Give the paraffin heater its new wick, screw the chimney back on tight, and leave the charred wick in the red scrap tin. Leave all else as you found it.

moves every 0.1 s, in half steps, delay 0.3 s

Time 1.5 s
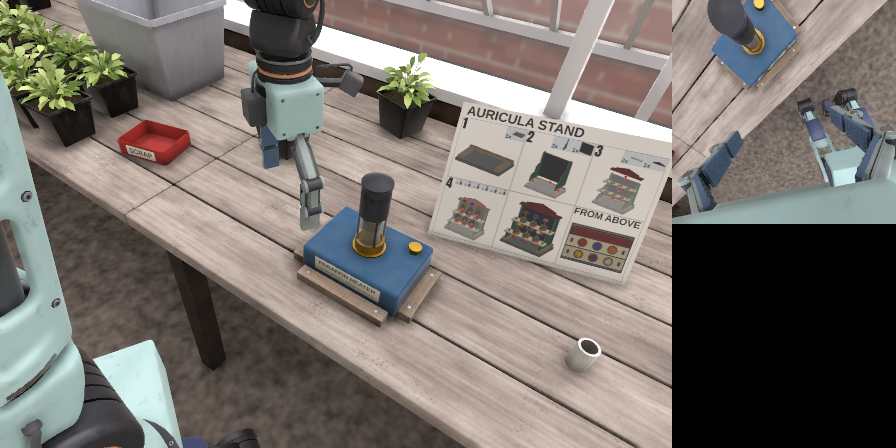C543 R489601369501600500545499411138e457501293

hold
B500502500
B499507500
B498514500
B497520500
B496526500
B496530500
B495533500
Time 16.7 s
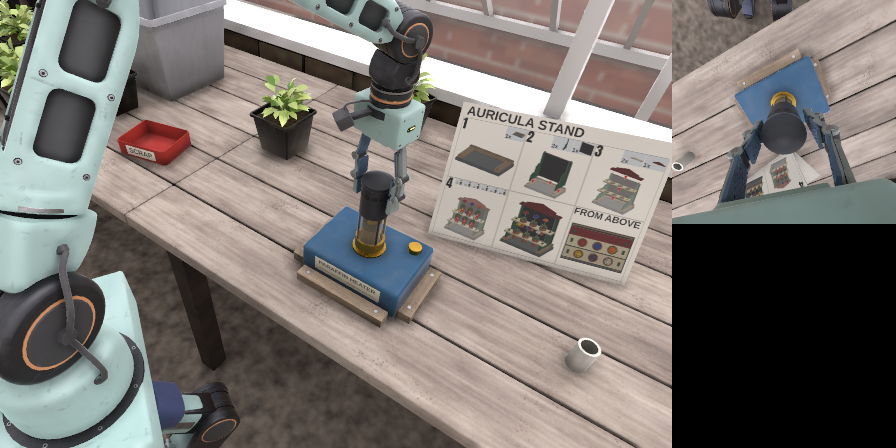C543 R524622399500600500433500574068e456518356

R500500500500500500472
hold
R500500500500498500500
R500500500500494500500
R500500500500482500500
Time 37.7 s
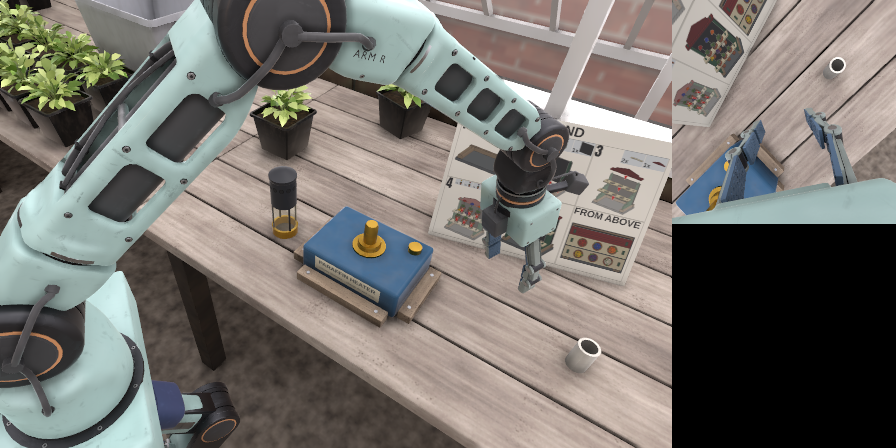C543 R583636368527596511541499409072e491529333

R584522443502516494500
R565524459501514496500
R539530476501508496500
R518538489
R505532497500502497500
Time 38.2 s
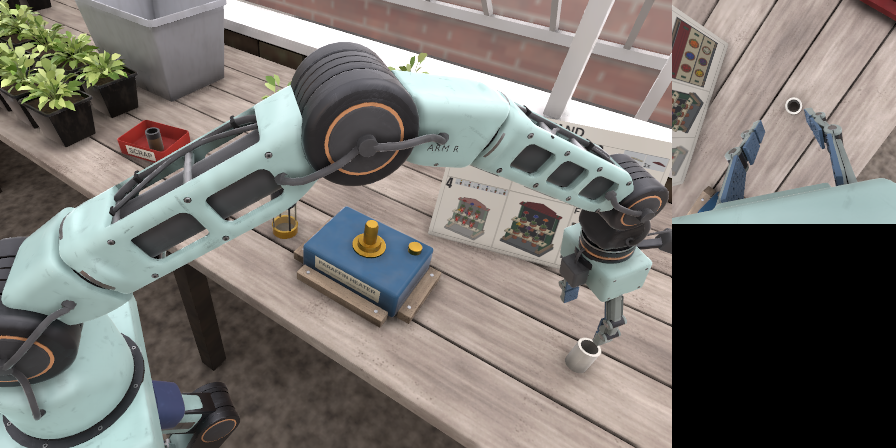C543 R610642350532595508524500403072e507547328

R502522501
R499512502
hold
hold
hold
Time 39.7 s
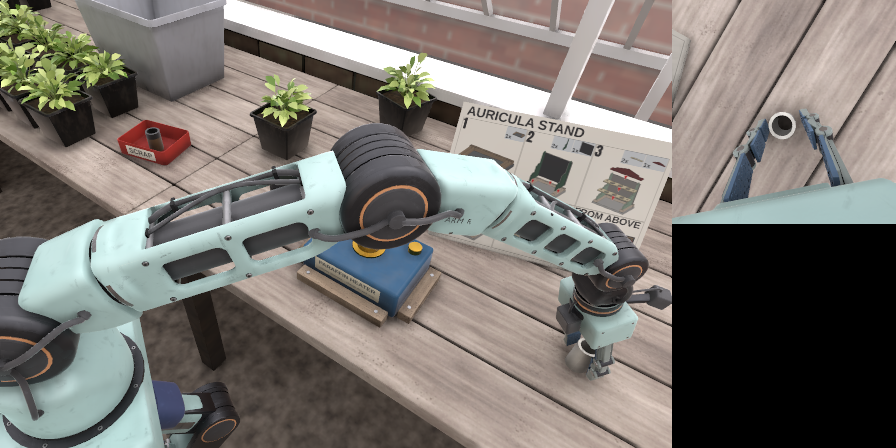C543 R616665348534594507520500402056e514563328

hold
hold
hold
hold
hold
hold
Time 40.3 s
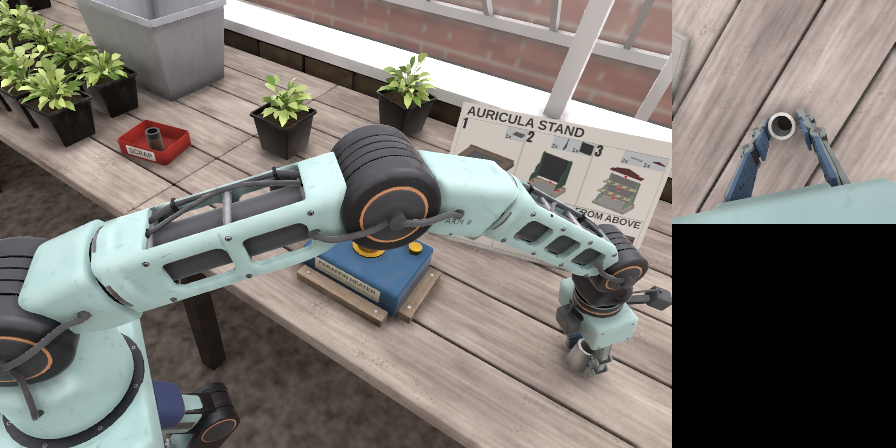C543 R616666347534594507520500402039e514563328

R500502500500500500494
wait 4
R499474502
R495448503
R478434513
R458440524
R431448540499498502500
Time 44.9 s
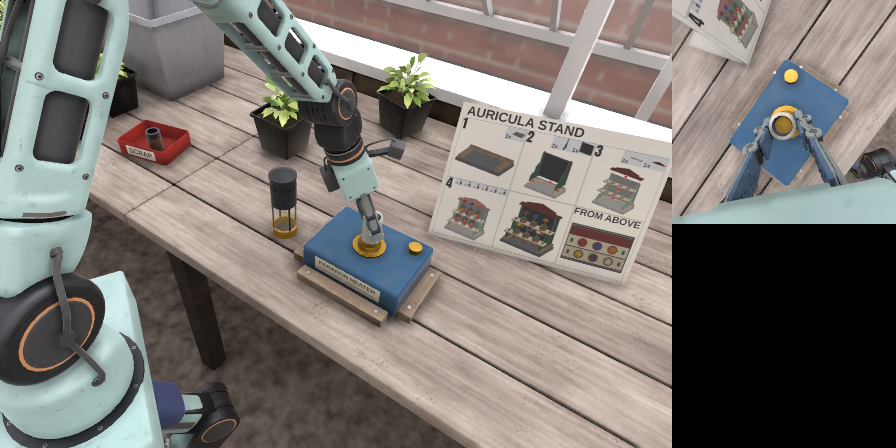C543 R524643400533594509527500404036e454515352

hold
hold
R500502500500500500520
R500500500
hold
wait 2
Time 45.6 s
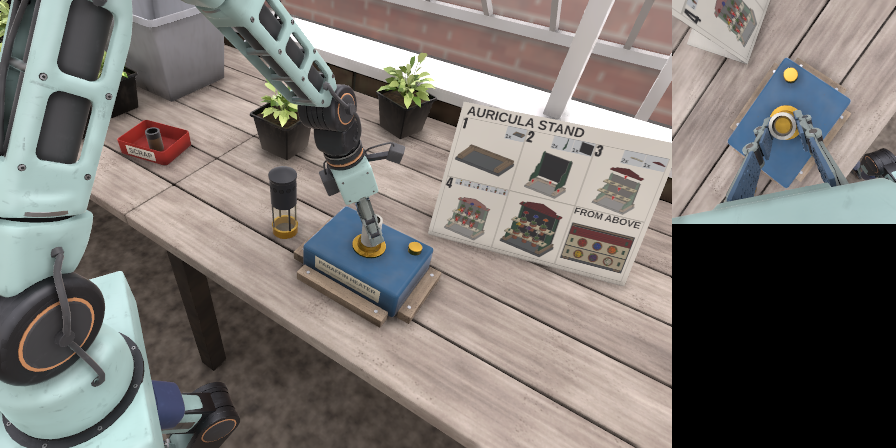C543 R524644400533594509527500404036e455515353

hold
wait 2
R500472500
R499444502
R497426500500498500500
R493426505496492502529
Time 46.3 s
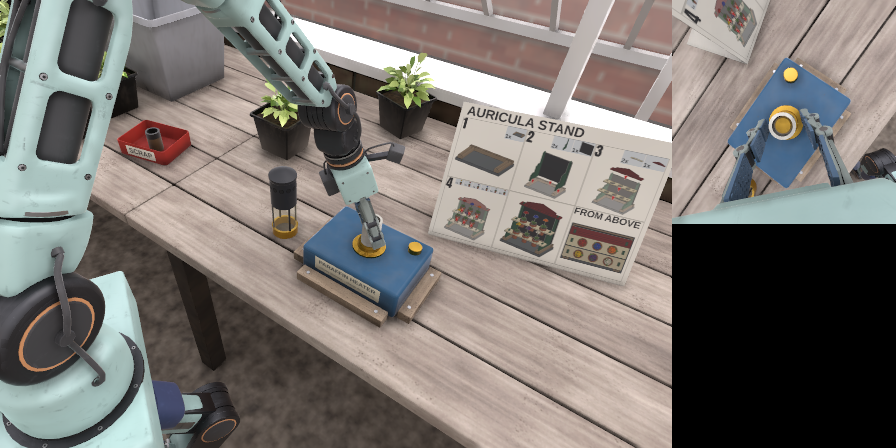C543 R524644400533594509527500404056e455515353

R477436517489472504500
R458454527480448504500
R446474535476432506500
R440488538475426507500
R440492538477424509500
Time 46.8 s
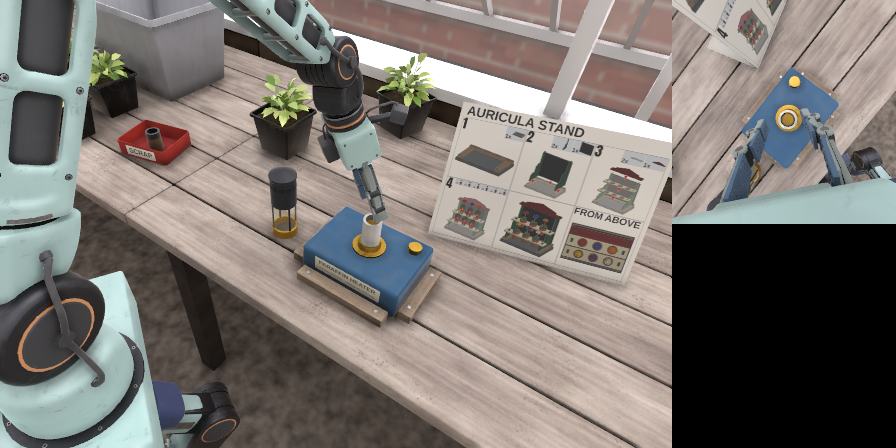C543 R521626401531595509536497407063e450509343

R437492538479422509500
R437492538482422511500
R440492538485422511500
R440492538486420509500
R437492538488420511500
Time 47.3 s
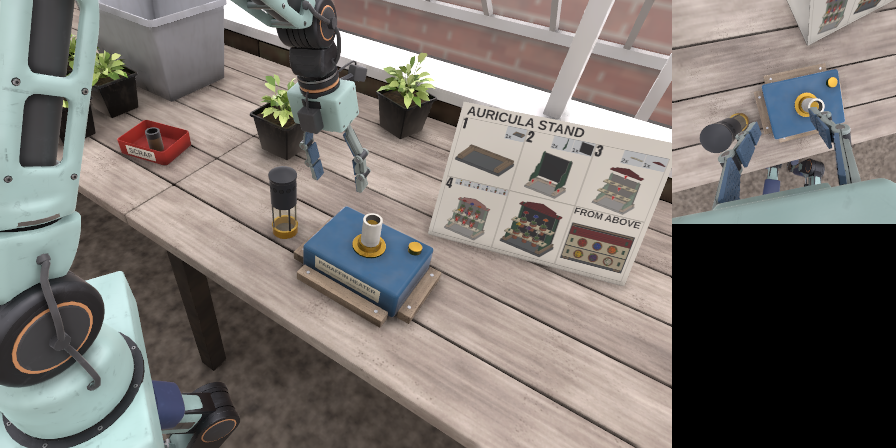C543 R505621411520598505588485455085e451509343

R442492537490424512500
R443492535492426512500
R448500532494434510500
R459510526498446509500
R476524516499468507500
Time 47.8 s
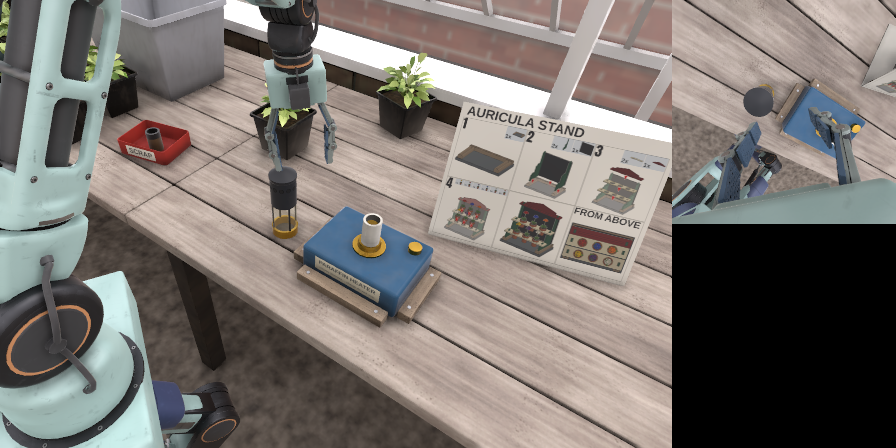C543 R489619422507600502596493528085e454512347

R490530505500488503500
R497528503
R500520500
R500512500500500500500
hold
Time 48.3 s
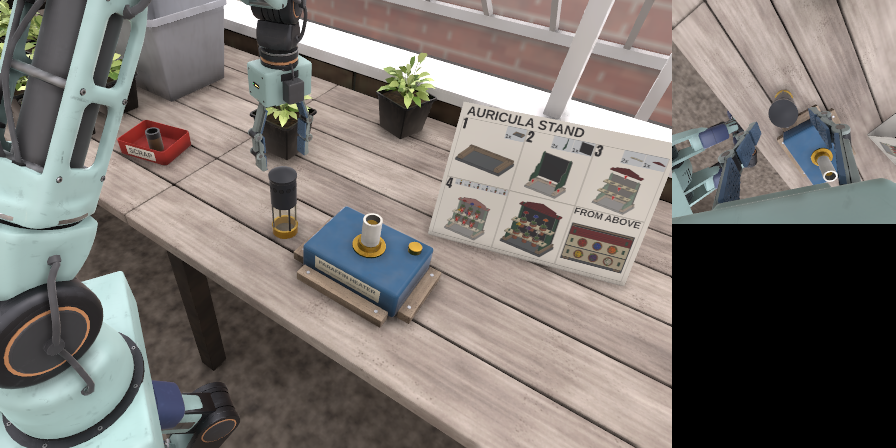C543 R480623427500600500577500564085e458516351

hold
hold
R498526499500500500489
R498554499
R498564499
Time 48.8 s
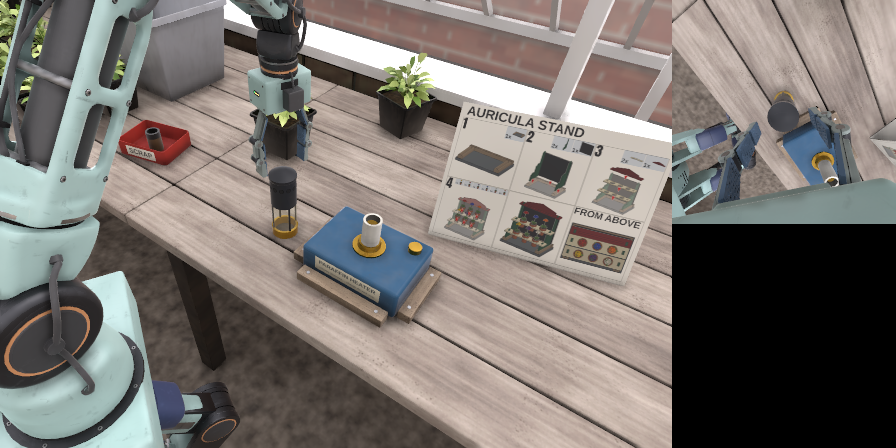C543 R480626427500600500577500564085e458516352

R500558500
R500544500
R500528500
R501512498
hold
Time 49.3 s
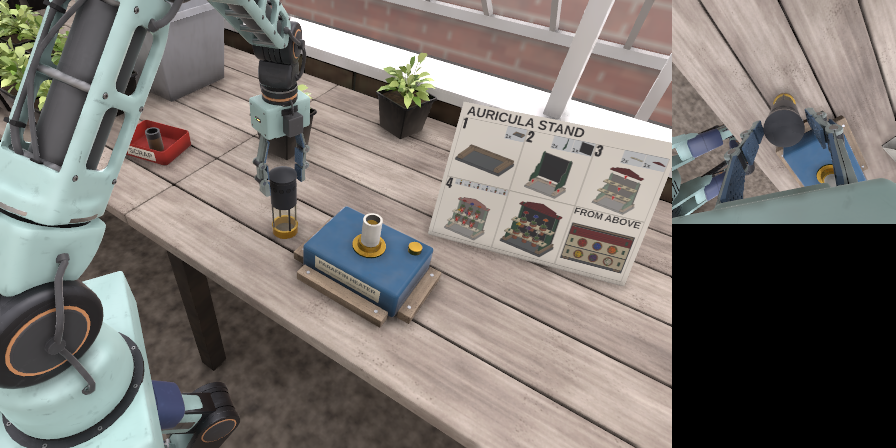C543 R479640427500600500577501564074e461520356

hold
R500498500500500500466
R500500500
hold
hold
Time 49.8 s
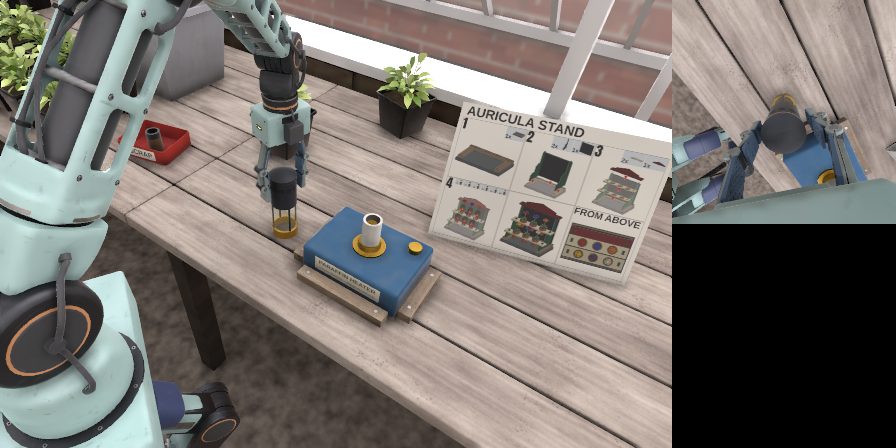C543 R479642427500600500577500564074e462521358

hold
hold
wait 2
R500472500
R501442498
R507418495500494500500
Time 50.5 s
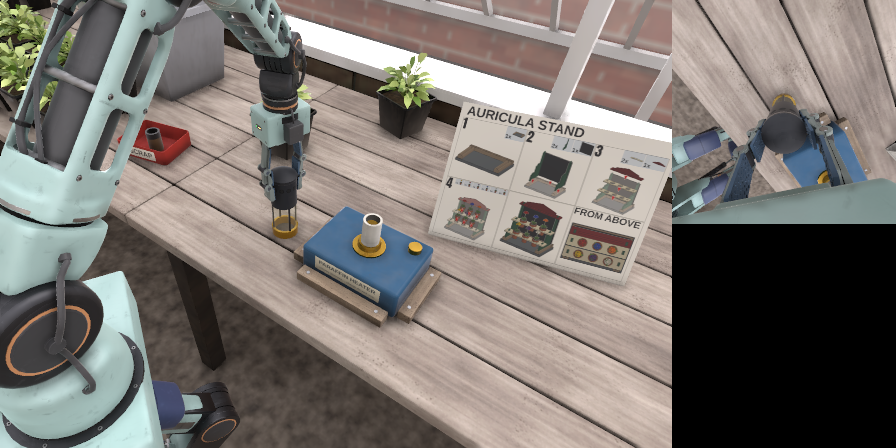C543 R479642427500600500577500564056e462521358

R515408492500482500500
R530410484500466500500
R545416473500452500500
R556432466500442500500
R560448465500436500500
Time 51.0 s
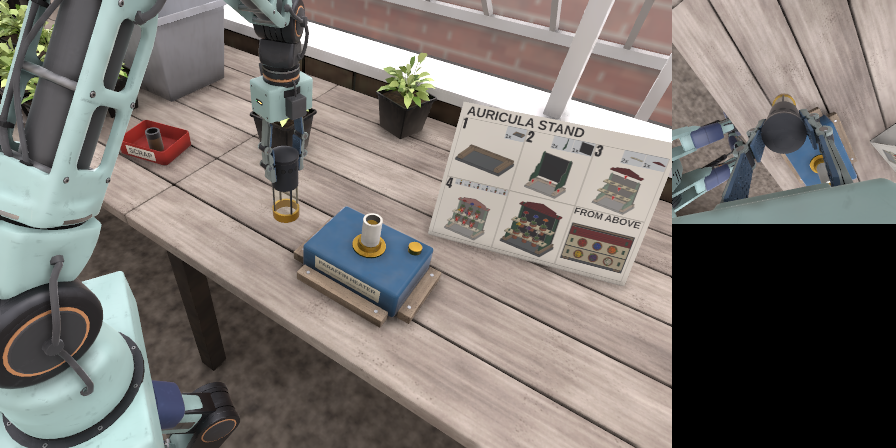C543 R481626426500600500573500569056e459516351

R561458463501432498500
R561466463501434498500
R561472463500434500500
R561478463500434500500e516500479
R563482462501432498500
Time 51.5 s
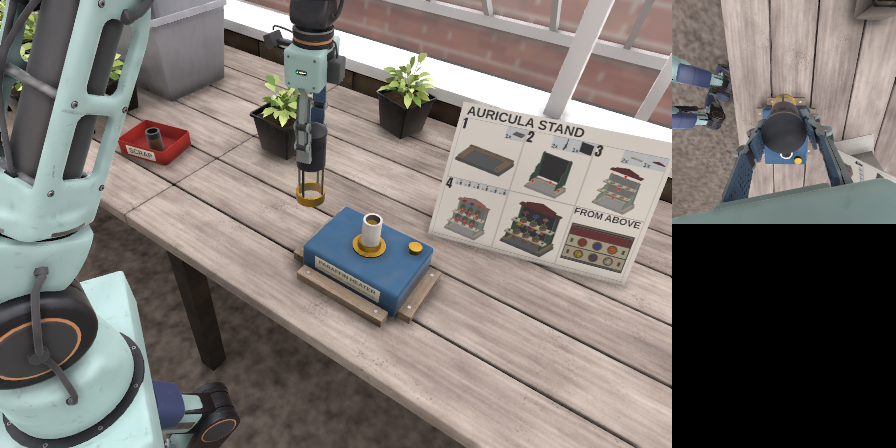C543 R496609417500600500526500597056e463512340

R560484462501434498500
R557490465500436500500
R553494469500442500500
R545496473500452497500
R534496479500462497500
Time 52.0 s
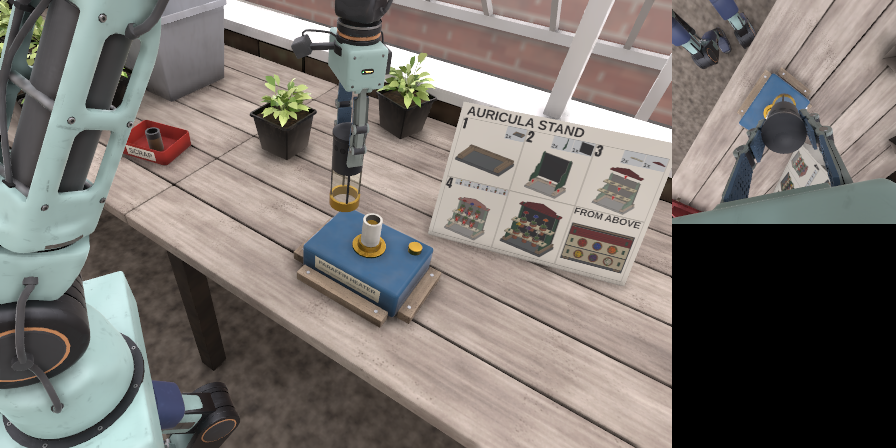C543 R512603407500600500464500593056e468512334

R522498487500474500500
R516500490500484500500
R507500495500492500500
R501498498
hold
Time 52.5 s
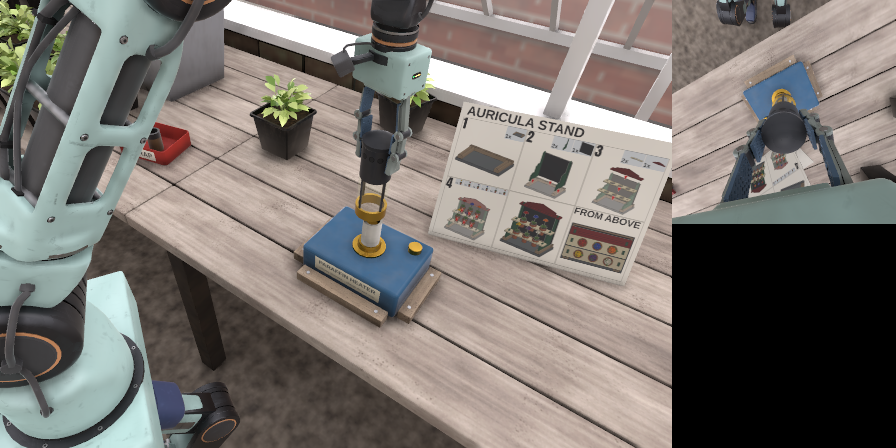C543 R523602400500600500429500571056e474514330

hold
R500514500
R501532498
R501546498
R501550498
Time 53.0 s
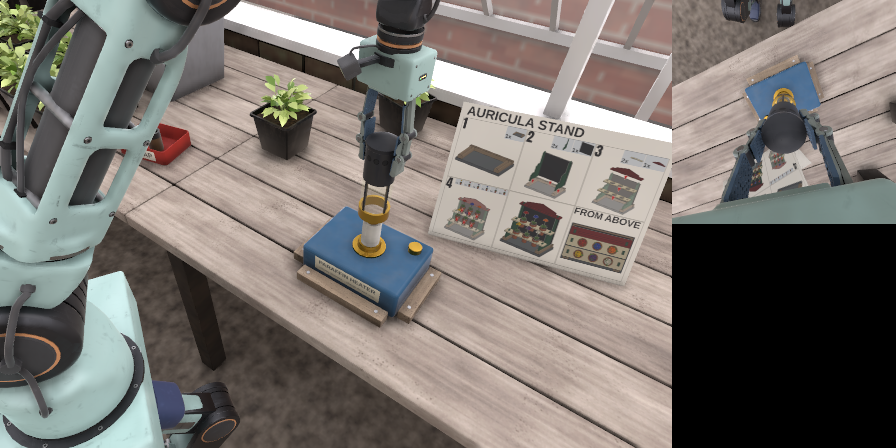C543 R524603400500600500427500568056e474515330

R500548500
R500542500
R500530500
R498520499
hold
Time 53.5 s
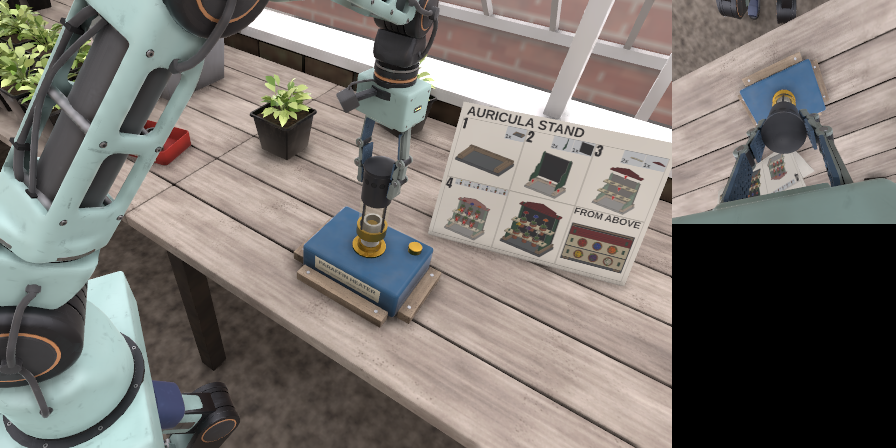C543 R525616399500600500427500568056e477517331

R500500500
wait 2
R500500500
R500502500
R500506500
R500508500
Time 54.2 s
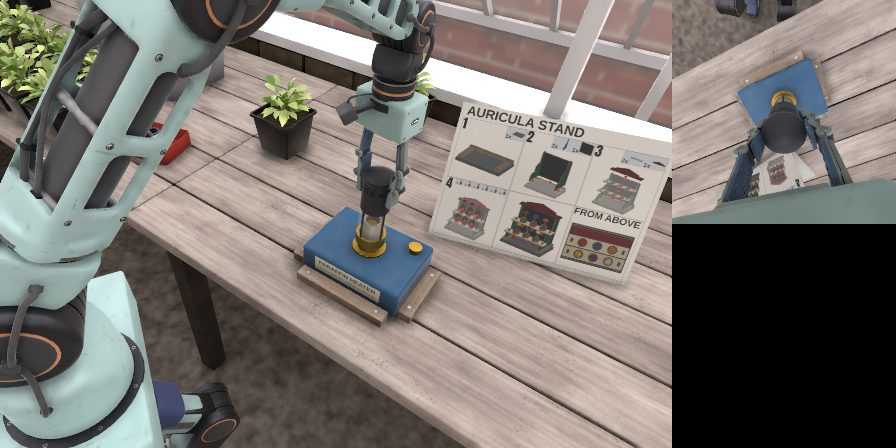C543 R525620399500600500427500568056e479518332

R500506500
R500504500
hold
hold
R501500498502516501500
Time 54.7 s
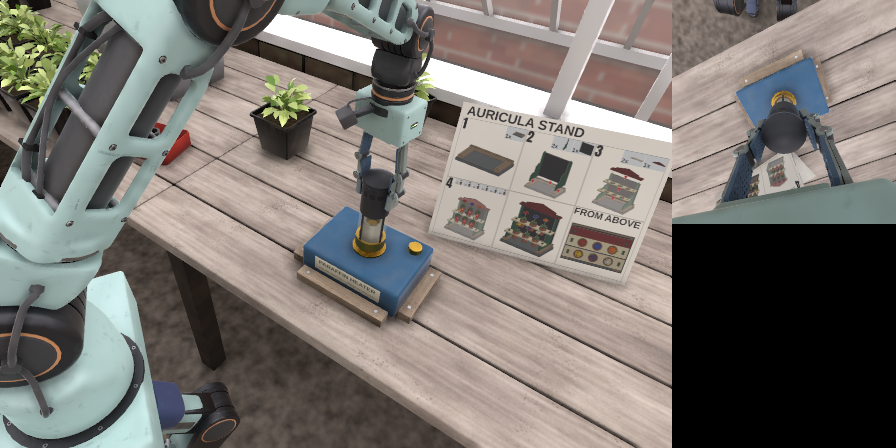C543 R524621400500600500427500568056e479518332

R501502498502536501500
R501502498500556500500
R501502498500572500500
R501502498500588500500
R501502498500598500500
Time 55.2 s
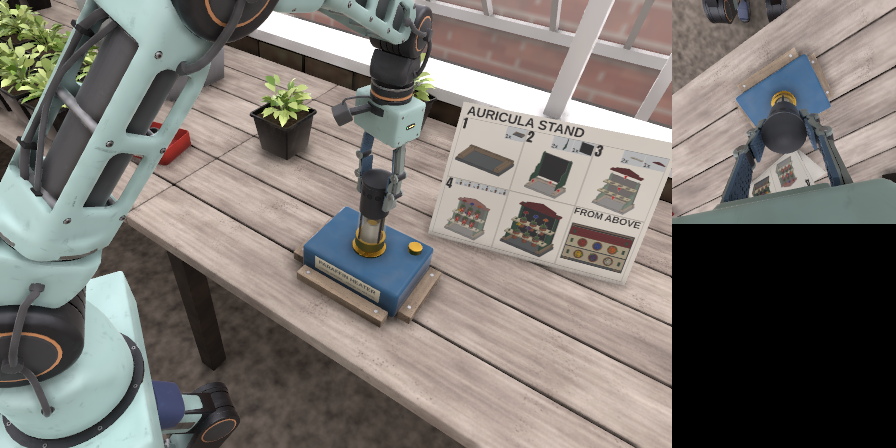C543 R524621400500600500440500580056e479518333

R501502498500604500500
R501502498500606500500
R501502498500604503500
R501502498500604503500
R501502498499604502500
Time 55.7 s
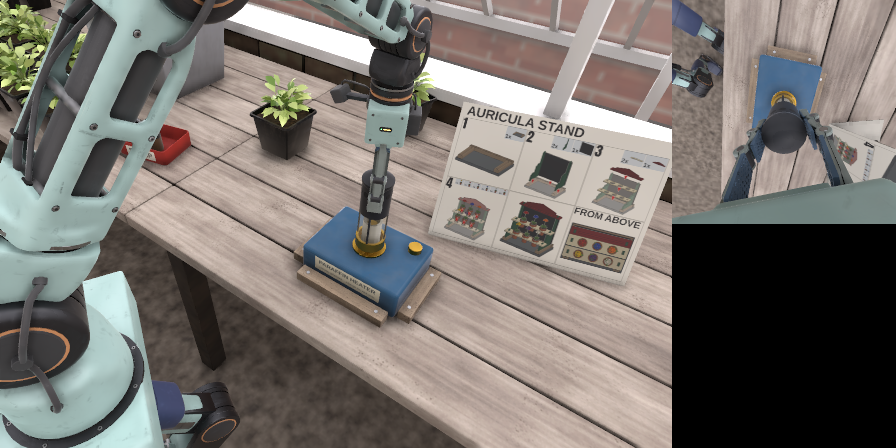C543 R524622400500600500524500597056e474517337

R501502498499604502500
R501502498499606502500
R501502498499604502500
R501502498500602503500
R501502498500604503500
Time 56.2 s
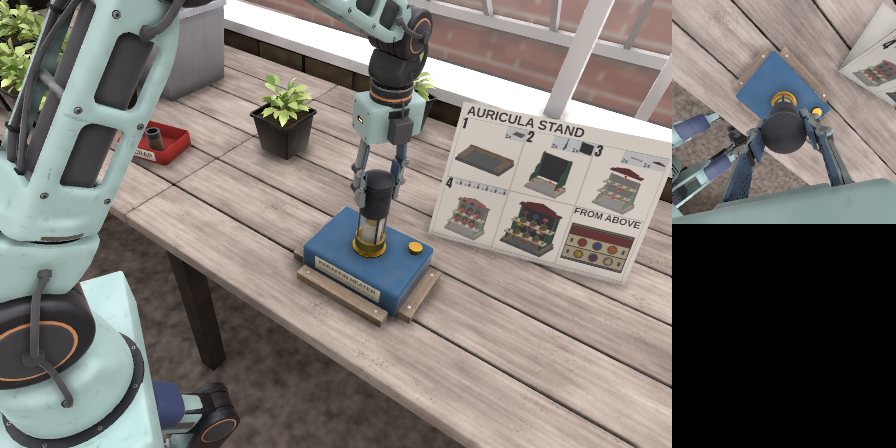C543 R524622400501600500595499532056e470516341

R501502498500606503500
R501502498500604503500
R500502500500604503500
R500502500500606503500e484504521
R500502500500604503500
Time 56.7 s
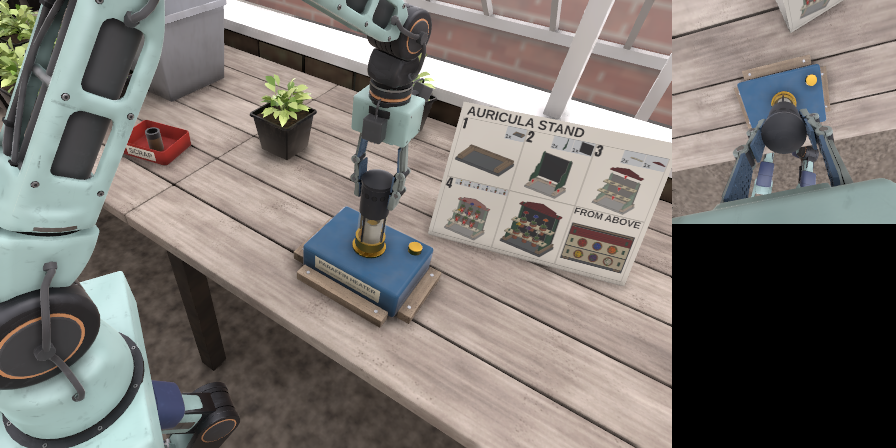C543 R524622400501600500579499439056e466516345

R500502500502602501500
R500502500502604501500
R500502500502602501500
R500502500502604501500
R500502500502606501500
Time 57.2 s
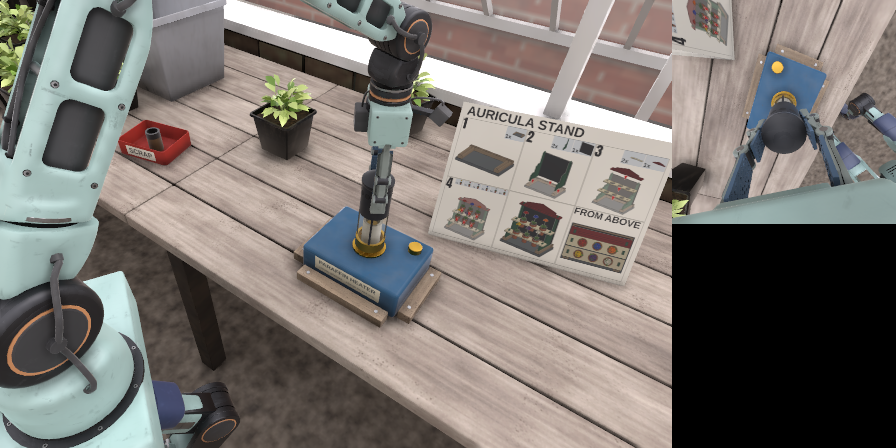C543 R524622400501600499492499400056e461516350

R500502500502604501500
R500502500502602501500
R500502500502604501500
R500502500500604500500e480510523
R500502500500604500500
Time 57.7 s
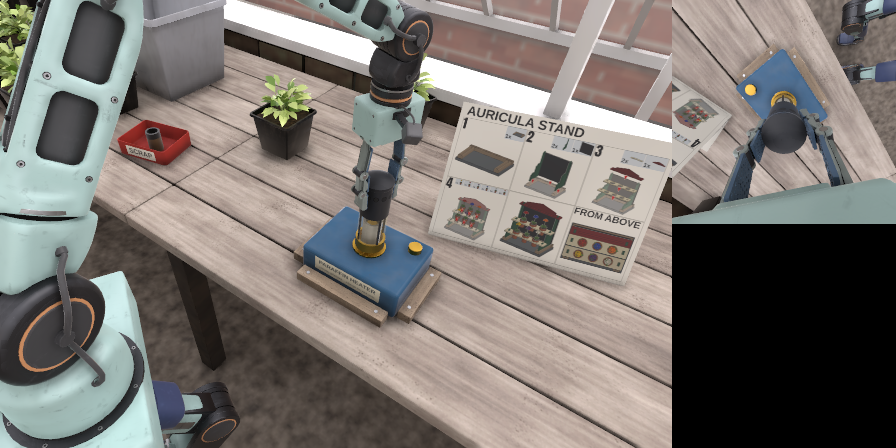C543 R524622400500600499412500452056e457518355

R500502500500604500500
R500502500500590500500
R500502500500576500500
R500502500500556500500
R500502500500538500500
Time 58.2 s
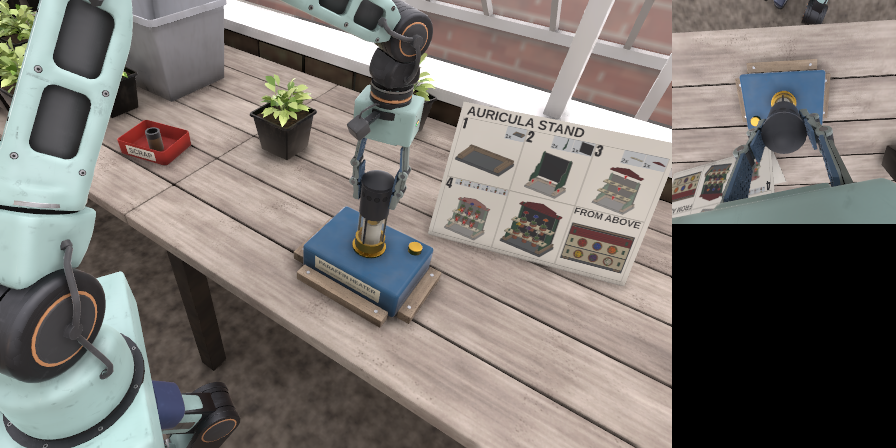C543 R524622400500600500411500546056e453520360

R500502500500518500500
hold
hold
R500498500500500500500
hold
